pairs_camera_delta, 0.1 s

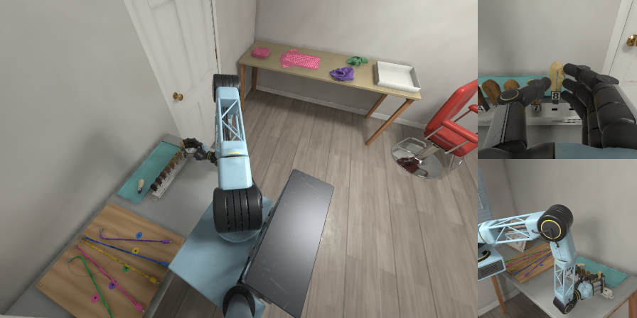R -362 -83 1122, -92 -32 22, 39 -72 57, 20, tips 0 -24 175, 30 19 178, 0 20 178, -30 19 178. Base. Camera 968, 0 -57 -82

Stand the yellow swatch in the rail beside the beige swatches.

position x=-1 y=+6 z=+5 rotation rx=+0.1 ry=-0.1 rz=+0.4 grip=-15 thumb thumb_x=+0 thumb_y=+5 thumb_z=-1 index index_x=+0 index_y=-3 index_z=-1 middle middle_x=+0 middle_y=-2 middle_z=-1 ring ring_x=+0 ring_y=-2 ring_z=-1 | base forward=+0 left=+0 turn_left=+0.0
